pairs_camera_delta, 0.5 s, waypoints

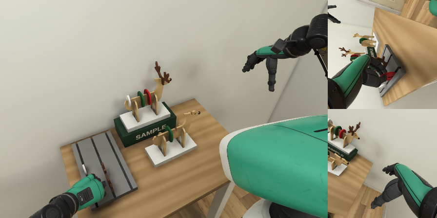R 307 -102 718, -2 73 68, -43 -62 65, 96, tips 15 -12 123, 21 106 124, 4 106 125, -13 107 122, -28 104 102. L -227 258 696, -31 17 93, -88 33 -35, 2, tips 15 -38 124, 24 -56 126, 7 -56 125, -10 -40 64, -21 -39 57. Base. Camera 730, 2 -73 -68

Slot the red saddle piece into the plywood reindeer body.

R: thumb thumb_x=+0 thumb_y=+0 thumb_z=+0 | L: position x=+7 y=-33 z=-25 grip=-2 thumb thumb_x=+1 thumb_y=-8 thumb_z=-2 index index_x=-1 index_y=+4 index_z=-2 middle middle_x=+0 middle_y=+3 middle_z=-1 ring ring_x=+0 ring_y=+0 ring_z=-5 little little_x=+1 little_y=-1 little_z=-4
